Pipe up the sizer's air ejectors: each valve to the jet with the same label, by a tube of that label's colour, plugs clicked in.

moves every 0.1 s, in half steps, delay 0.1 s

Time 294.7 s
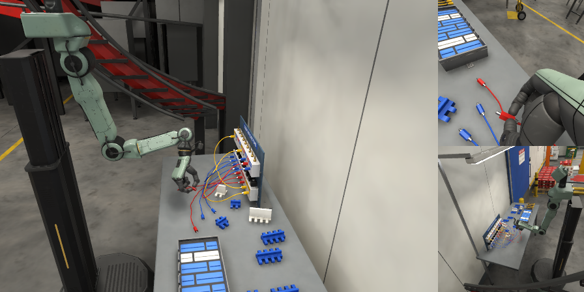C525 R469690546551586496439533428000t522541629i525567631m508553581r486550571e372651562

R521426604500452486500t501511495i502490494m500501498r500500498
R533436608500454488500
R544450611498456492500t501511494i502488493m500500498r500500498
R554458613496458496500
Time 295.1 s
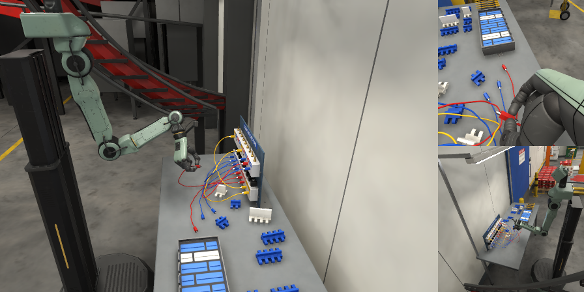C525 R474676567558581513467537413000t523542629i525567631m508554578r486551569e371651565

R556462615496462500500
R554464619496462502500
R554472617494464504500m500500499r500501499
R558478613490466506500
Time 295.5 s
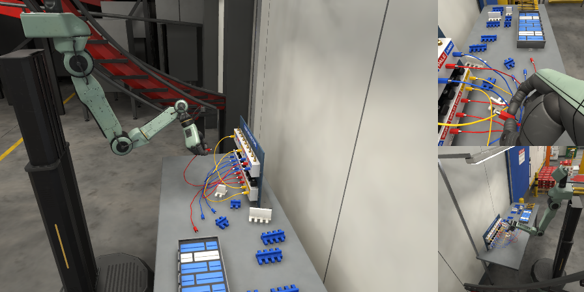C525 R486667593552581526494534406000t523542629i527567631m508554577r487551568e383647573

R559490593488474512500
R559504569488482516500
R561512555488486518500
R561518543490488518500
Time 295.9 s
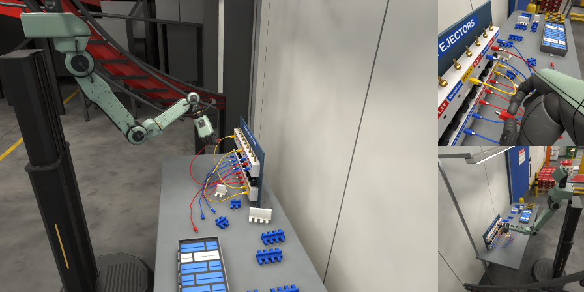C525 R498665613539588527511525404000t523541629i527567631m508554576r486552567e399639586

R560520531490492516500
R554522519492496510500
R548520511498498504500
R536518502
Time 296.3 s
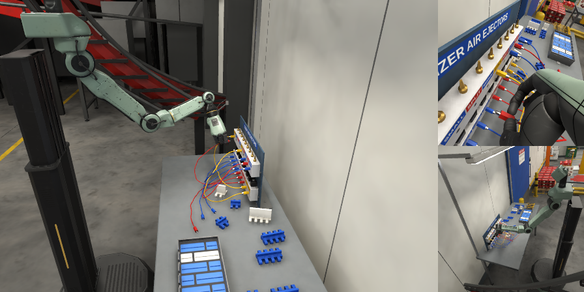C525 R512671621526594522514519403000t523541629i527567631m508554576r486552567e415624595

R518510498500500500500
hold
Rt501509496i500491495
R500500500t501506498i499494497m500501499
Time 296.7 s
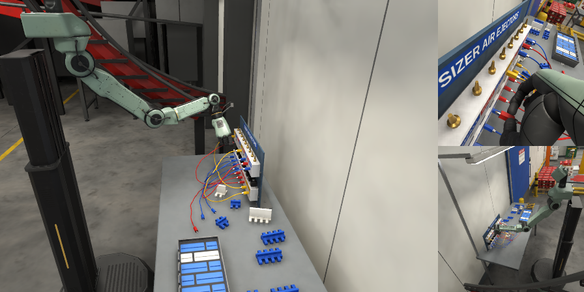C525 R515672621526594522514519403000t523541629i527567631m508554576r486552567e417622595

Rt501505498
hold
hold
hold
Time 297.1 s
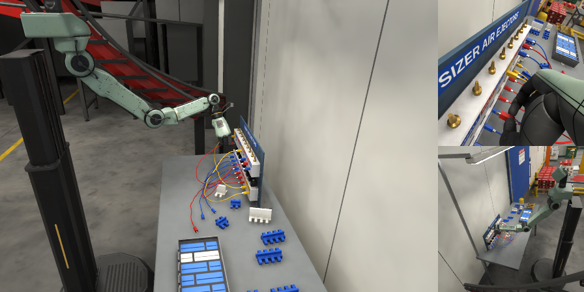C525 R515672621526594522514519403000t523541629i525567631m508555575r486552567e417622595

hold
R510500500500500502500
R520498502
R522498502500500502500
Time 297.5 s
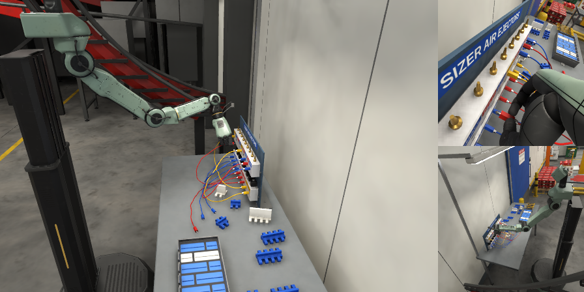C525 R517672621525594522514519403000t523541629i525567631m508555575r486552567e420620596

R516500502
R512498502
R508498500
R506498500t500507497i501493495m500500501
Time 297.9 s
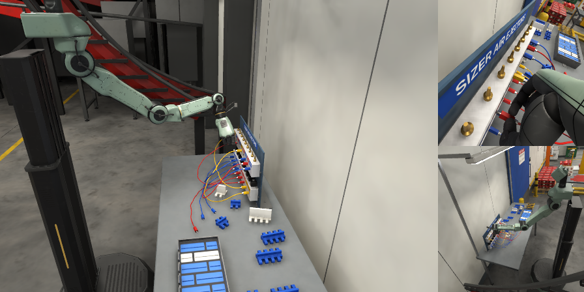C525 R520672621525594522514519403000t523541629i525567631m508555575r486552567e422617597

Rt501508497i502492495
Rt501509496i502491494
Rt501510496i502489494
Rt502511495i502488493
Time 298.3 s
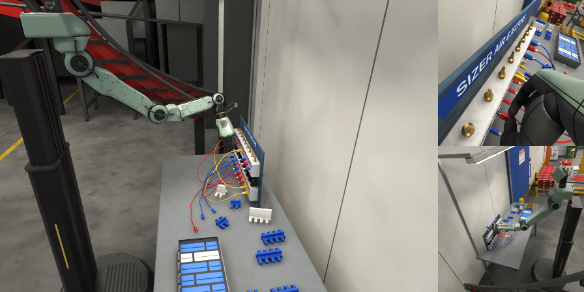C525 R520672621525594522514519403000t522542629i525567631m508555576r486552567e422617597

hold
Rt502514493i503486491m500499500
R504498502500504504500t503521488i504479485m500499501r500500501
R506496504500508508500t504525486i505476483
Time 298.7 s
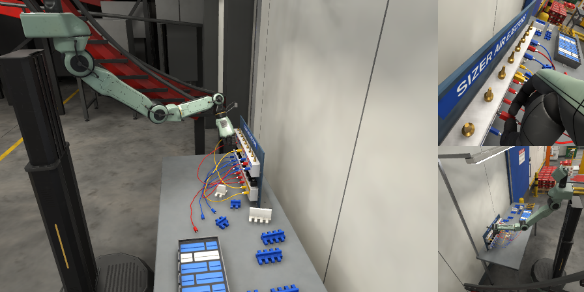C525 R520673622524594522514519403000t522542629i525567631m508554576r486552567e422617597

R510496504500506506500i505476482
R516498504m500500499r500500499
R520498504
R522498506500500500500
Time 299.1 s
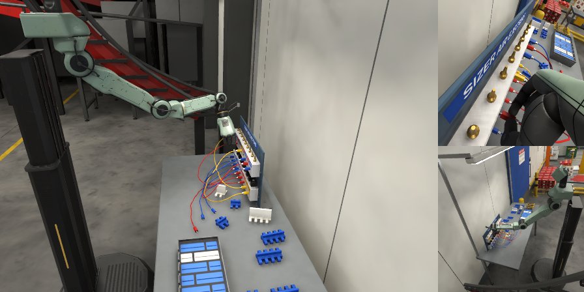C525 R521672622521595521510519402000t522543629i524567631m508554576r486552568e426612599

R526500506
R530500506t505524485i506476483
hold
hold
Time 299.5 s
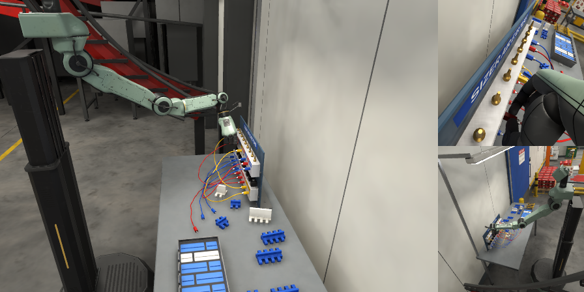C525 R523672622521596520509519402000t519543628i524568632m508554576r486552567e429608600

hold
hold
hold
R512500504t505519490i505480487
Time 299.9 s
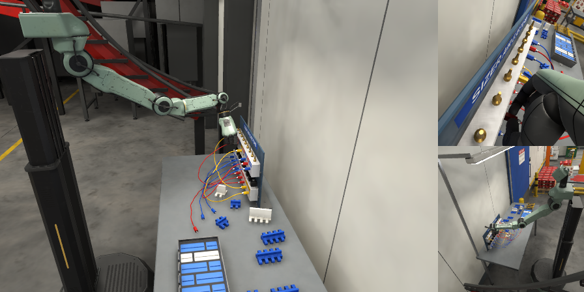C525 R523672622521596520509519402000t519543628i524568632m508554576r486552567e429608600

R506500502t502507497i502493496
R502500500t500499500i500500501
R498500500i500501500
R486498498t500499500
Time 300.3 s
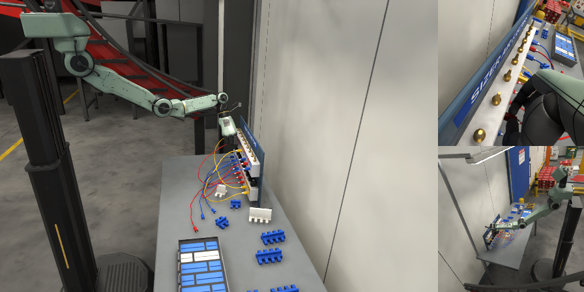C525 R523672622522595521510519402000t519543628i524568632m508554576r486552567e428610599

R472492496t500499500i500501500
R462474489t500496500i500503500
R462458477500504500500t501493500i499508499m500499504r500499503
R479468438500516498500t502492501i499509498m500498508r500499506
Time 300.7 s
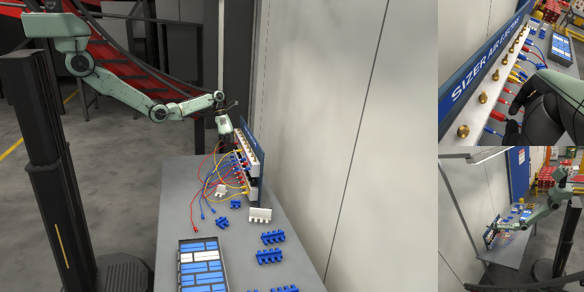C525 R517668621522595521509519402003t519540628i524571632m508554576r486552567e423616597

R499488396498526494500t502495500i499506498m500498509r500499507
R508500372498532494500t502499500i500502499m500500507r500499507
R504504368498534494500m500501506r500499506
R496502368496534494500r500498505
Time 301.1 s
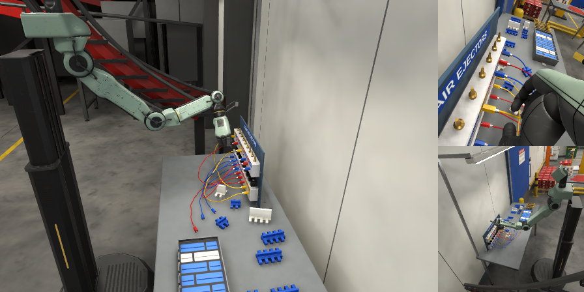C525 R516665598529594515491519402011t522534629i523578630m508552586r487550576e420623589

R490500370496534492500
R482500372496534492500
R478504372494536494500
R472508374494536494500
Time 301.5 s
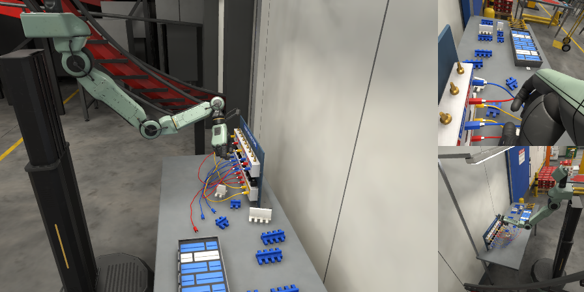C525 R513665569537593505467518407011t522535629i524578630m508552589r487548580e418629577

R466516378496536496500
R458524383496538498500m499500501
R454532389496538498500
R449546397496538502500
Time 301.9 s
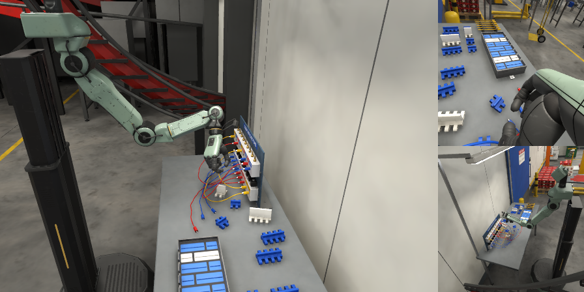C525 R503671538539591490440517422011t522535629i524578630m508552590r487548580e413634564

R447558407496538504500
R447574423498536508500
R447586439498534510500
R443592451498532512500
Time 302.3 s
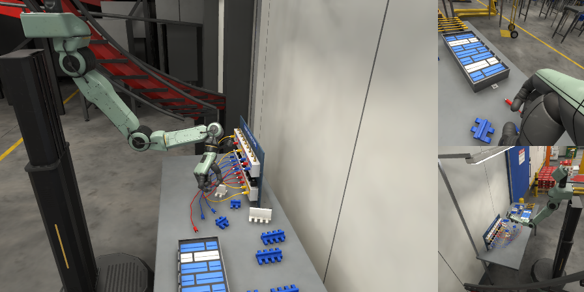C525 R493684522532593480422513438011t522535629i524578630m507552590r487548580e411636559

R439594463500530514500
R436588471500528514500
R436580475500526514500
R446560481500522510500
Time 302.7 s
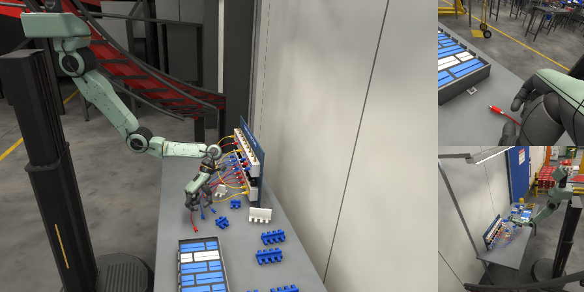C525 R478704514517595474410504458011t522535629i524578630m507552590r487548580e410636554

R462538487500514508500
R480518496500506504500
hold
hold
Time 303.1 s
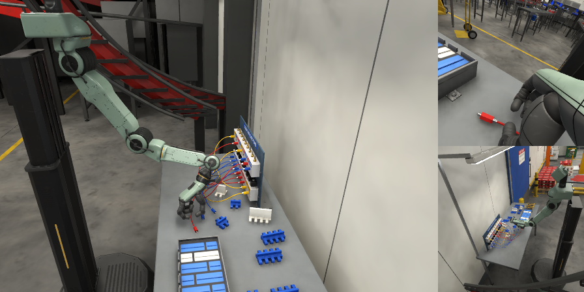C525 R471712511510595472406500466011t522535629i524578630m507552590r487548580e411635552

hold
R506512482500498500500
R513524464500494500500
R513528460500494500500
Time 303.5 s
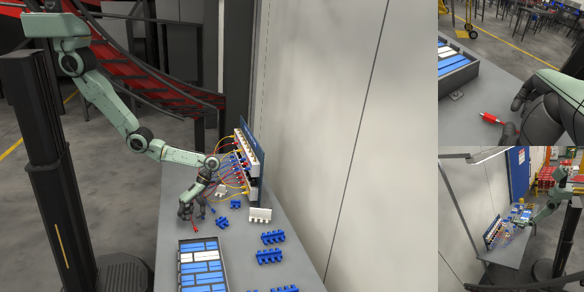C525 R472714508511595472407500464011t522535629i524578630m507552590r487548580e413634551

R510530468500494500500
R506528480
R504522492
R502512500
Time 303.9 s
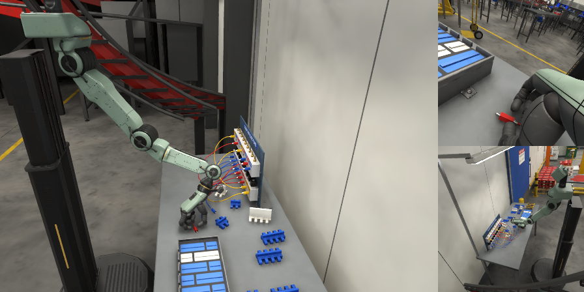C525 R474720503511596473408500462011t522535629i524578630m507552590r487548580e417630548

hold
hold
hold
Rt500503500i500497500
Rt500505500i500495500
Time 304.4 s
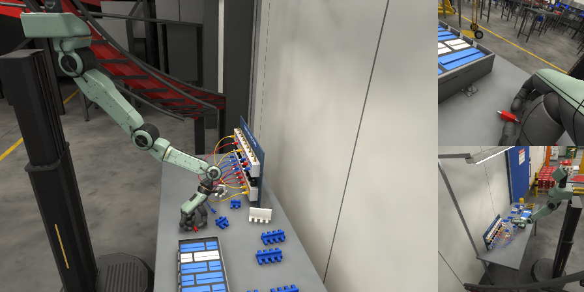C525 R474721503511595473408500462011t522535629i524578630m507552590r487548580e419629548

Rt500504500
Ri501495500
Rt500501500i501495500
Rt500501500i501495500
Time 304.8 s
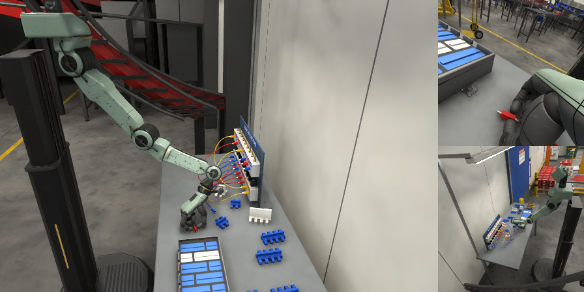C525 R474721503511595473408500462004t522539629i524572631m507552590r487548580e419629548

Rt500502500i500495500
Rt500503500i500495500
Rt500501499i500498499
Rt500503498i500497498m500500498r500500498
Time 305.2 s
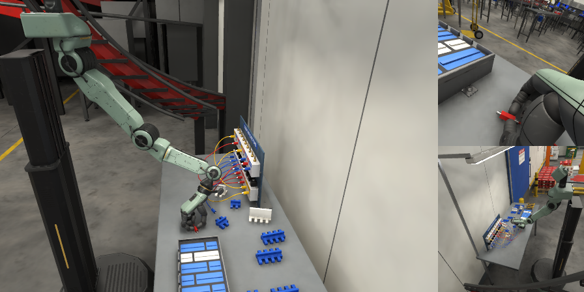C525 R474721503511595473408500462001t522540629i524568631m507552590r487548580e419629548

R502490500t501505498i501495498m501500497r500500497
R502470500m501500496r500500497
R502462508500496498500i501496498m500500497r500501497
R504468524500488494500t500505498i501495497m500500497
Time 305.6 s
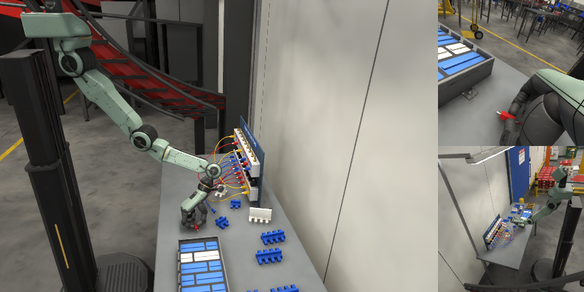C525 R474717503512595473408500461000t523541629i525567631m508552586r487548577e417631548

R503474538502482490500t500506498i501494497m500500497r500501497
R501476542502482490500m500500497
R497476546500478488500t500507497i501493496r500501498
R493476552500474486500t500508497i501492496m500500498r500501498
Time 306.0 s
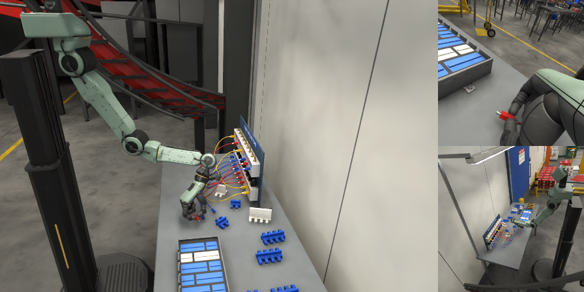C525 R475711511522595476414507450000t522542629i525567631m508552582r487550573e405639553

R487476554500474486500
R485472556500474486500t501509496i502491495m500501498r500500498
R483464558500472486500
R479454558500470486500t501510496i502489494m500501498r500500498
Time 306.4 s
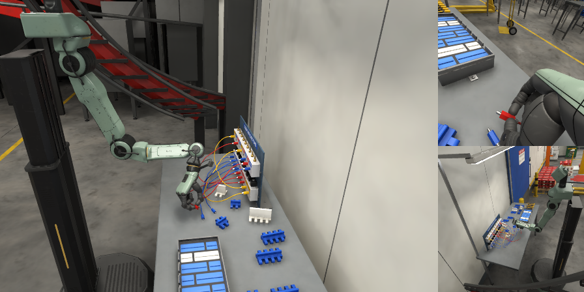C525 R473704524536592482427516434000t522542629i525568632m508553580r487550571e389646558

R477446560500466486500
R481432570500460486500t501511495i502488493m500500497r500501498
R489418578498456486500
R507416584496454488500
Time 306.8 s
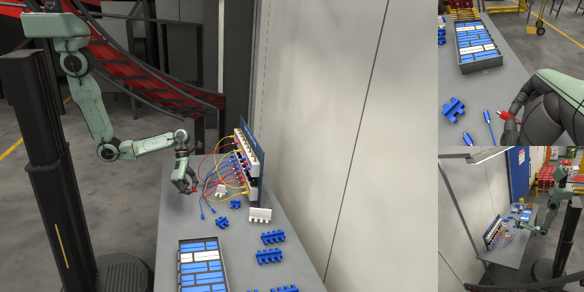C525 R469688541550586495454522414000t522542629i524567632m508554577r487551569e369652561

R529422586494454490500
R549432587494456494500
R563440587494460498500m500501499r500501499
R571446589492462502500
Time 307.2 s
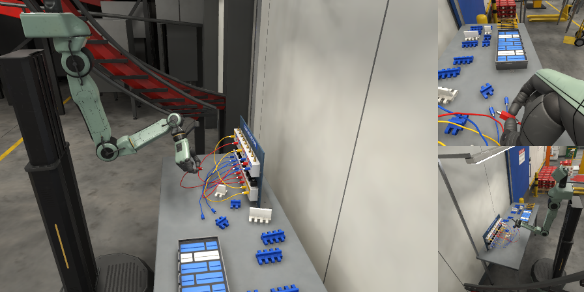C525 R477674558554584507481520404000t522542629i524567632m508554577r487551569e369651563

R575454587490464504500
R581468583490468508500
R587482573490474514500
R583498551488482518500
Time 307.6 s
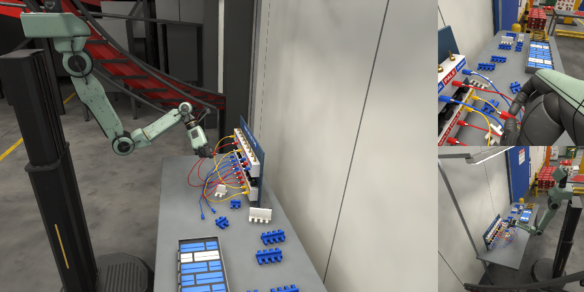C525 R494666577546588513505512401000t522542629i524567632m508555576r487552568e385647570

R580510533488488520500
R574518523490492518500
R572520515492494514500
R564522509496496510500
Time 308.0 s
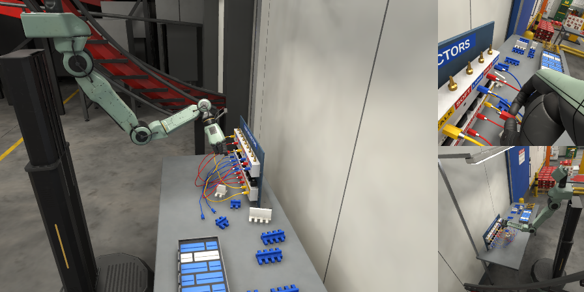C525 R512669584531595508514504401000t522542629i524567632m508555576r487552568e408635580

R550520507
R534518502i503487492
R516510498
hold
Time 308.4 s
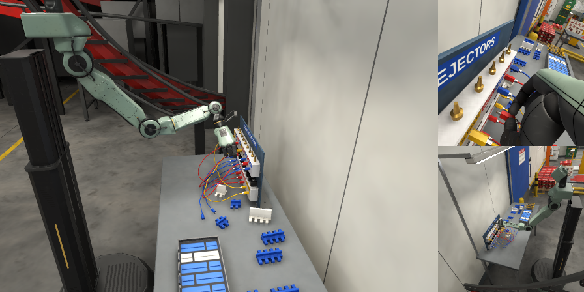C525 R520672585528596507514503401000t522542629i525567632m508555576r487552568e415630582

Rt500508496i500490493r500500499
Rt500505498i499493496m500500499
hold
hold
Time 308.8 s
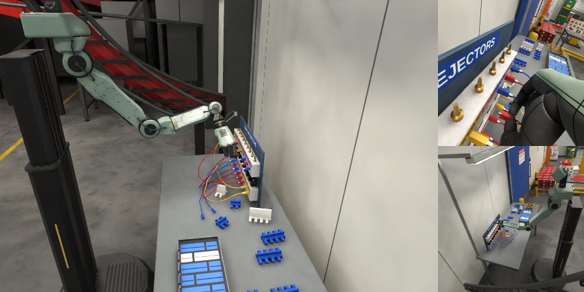C525 R520672585529595508514504401000t522542629i524567632m508555575r487552567e415630581

R510498502500498502500
R520496502498496504500
R520498502498496504500
R516500502
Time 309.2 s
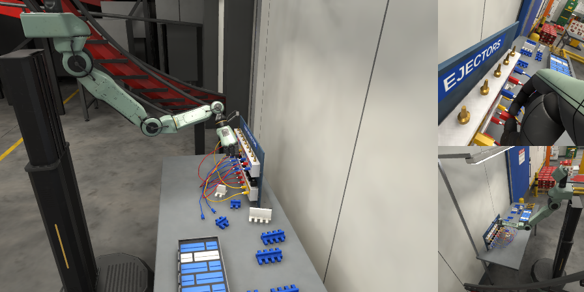C525 R523672585527596507516503401000t522542629i524567632m508554575r487552567e417628582

R514500500
R512498500
Ri502493495m500500501
Rt501507497i502492495
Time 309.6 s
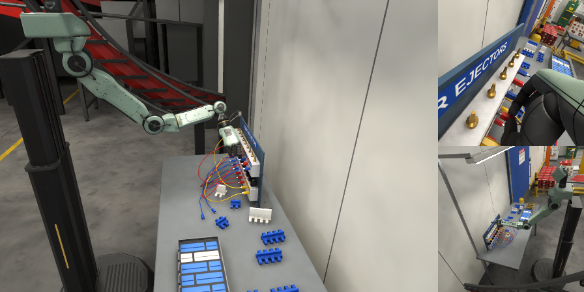C525 R525672586526596507516503401000t521542629i524567632m508554575r487552567e420625583

Rt502508496i502490494
Rt502509496
Rt502510495i502488493
Rt503511495i503488492
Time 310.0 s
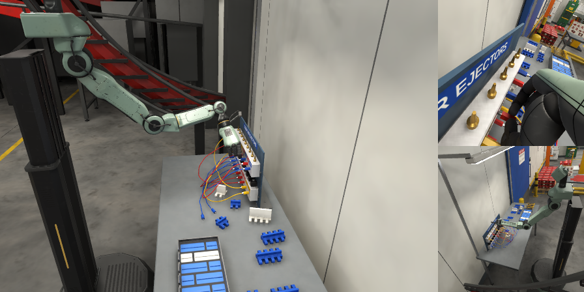C525 R525672586527596508516503401000t521542629i524567632m508554576r487552567e420625583

Rt503514493i503485490r500499501
R502500504500504500500t504521488i505479485m500499501
R504498508500506500500t504524485i504475481
R510498508500504498500t505525485i504475481
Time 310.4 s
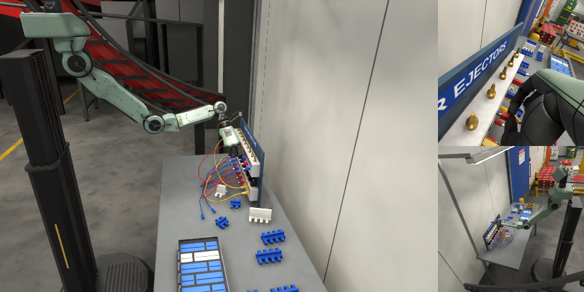C525 R525672586526596507514503401000t521542629i525567632m508554576r487551568e421625583

R514498506m500500499
R518498506
R524498508
R526500508
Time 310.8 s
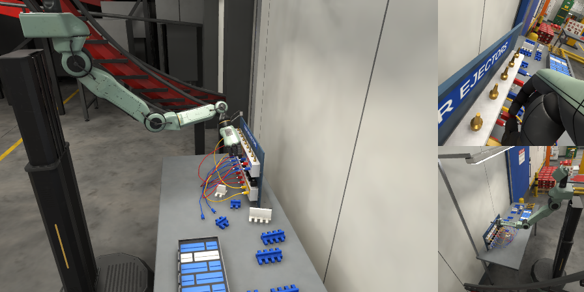C525 R526672586527596506513503401000t520543629i524568632m508554576r487551568e422623584

R528500508i506475482
R526500508
R522500508500500500500
hold
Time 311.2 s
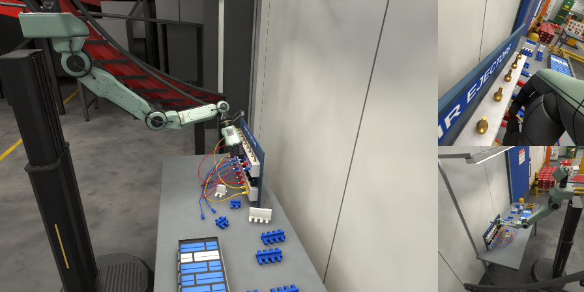C525 R528672586527596507513503401000t519543628i524568632m508554576r487551568e424621584

hold
R512500504t504513494i503486492
R506500502t499500500i500499500
R502500502t500499500i500501500
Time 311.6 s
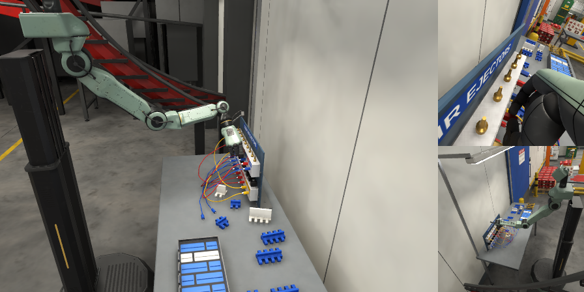C525 R528672586527596507513503401000t519543629i525568632m508554576r487551568e424621584

R498500500
R486500498t501499500i500501500
R472494498t500498500
R462476493t500494500i499505499m500500501r500500501
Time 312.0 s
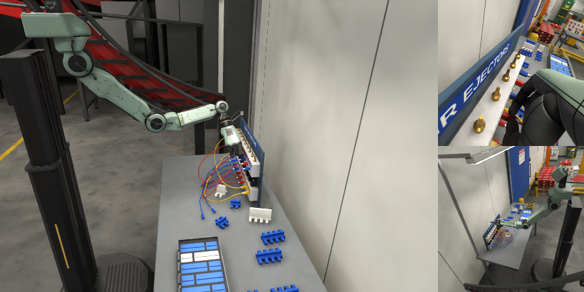C525 R525672586527596507513503401001t519542629i524570633m508554576r487551568e421625583

R460460485500504498500t501491500i498510498m500499506r500498506
R461460455504516494500t503491501m500499507r500497508
R461468423506530488500t503496500i500505499m500500507r500498508
R457472399508540484500t502500500i500501500m500500507r500499506
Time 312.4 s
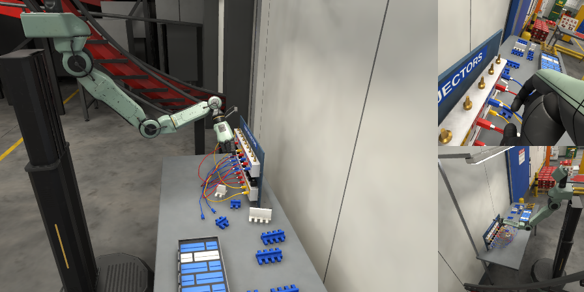C525 R518664579531595506505505400014t521533629i523579631m508553582r487549574e416629581

R452476387508546480500m500500506
R446480387508550480500m500500505r500500502
R440488391508552480500
R439510399510554484500r500500501
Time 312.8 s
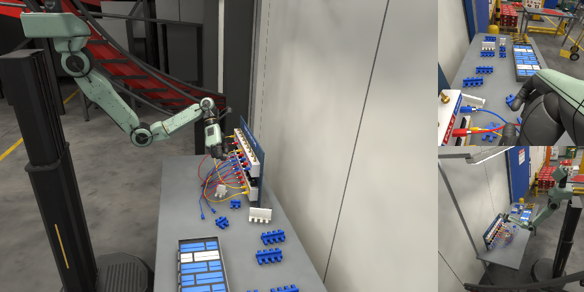C525 R507659556546589499472514405013t522534629i523579631m508553589r487548579e408636571

R443536407510556490500
R455568427510554498500
R467594450508548504500
R476608470508542510500
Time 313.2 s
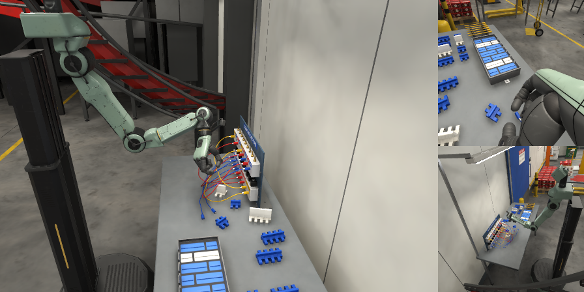C525 R495672536548587486435523427013t522534629i523579631m508553590r487548580e403640563

R478610482508536514500
R470608492506532518500
R462606495506532518500
R456596495504530516500
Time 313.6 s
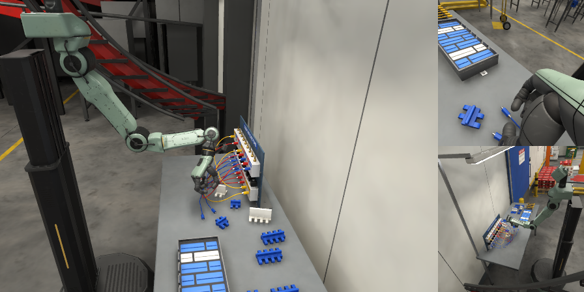C525 R489694534534592480418518445013t522534629i523579631m508553590r487548580e406638562

R452584497504528516500
R458560499502522514500
R470538500502514510500
R486516500502506504500
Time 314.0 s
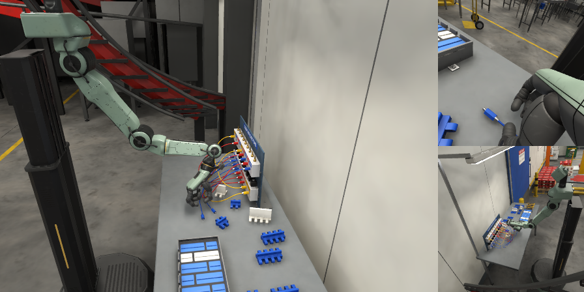C525 R479711533520595476408509463013t522534629i523579631m508553590r487548580e411636561

hold
R500500500500500500500
R500500500
R502502496
R506510482
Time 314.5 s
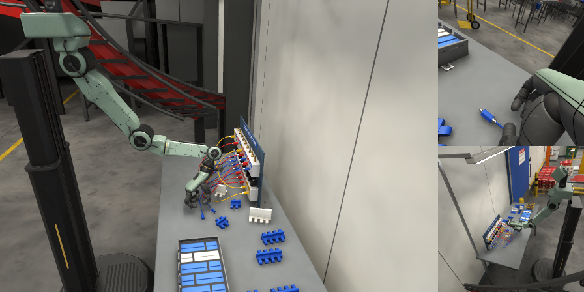C525 R478712533518595476407509464013t522534629i523579631m508553590r487548580e411635560

R512520466
R515528462500498500500
R512530468
R506530480
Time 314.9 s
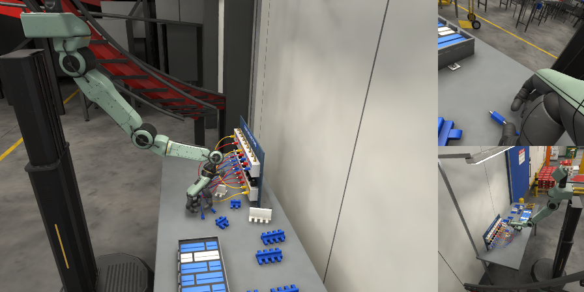C525 R480716527518595476407509464013t522534629i523579631m508553590r487548580e416632558

R504522492
R502512498
hold
R498500500
